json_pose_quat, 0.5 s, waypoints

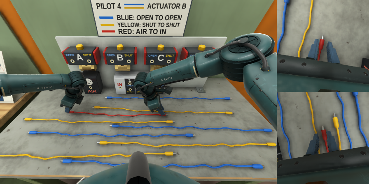R 474 -119 39, -2 -50 -87, -100 3 0, 23. L 491 359 39, 1 51 -86, 100 -4 -1, 23. Base. Head 0 42. Camera 113 0 492, 74 0 -67, 0 -100 0
{"right": {"position": [0.474, -0.119, 0.039], "rotation": [0.185, 0.672, -0.695, 0.179], "gripper": 0.023}, "left": {"position": [0.491, 0.359, 0.039], "rotation": [0.189, -0.697, -0.666, -0.187], "gripper": 0.023}, "base": [0.000, 0.000, 0.000], "head": [0.001, 0.734]}

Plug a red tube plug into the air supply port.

{"right": {"position": [0.472, -0.121, 0.013], "rotation": [0.186, 0.669, -0.697, 0.178], "gripper": 0.000}, "left": {"position": [0.490, 0.357, 0.012], "rotation": [0.190, -0.696, -0.667, -0.188], "gripper": 0.000}, "head": [0.002, 0.733]}
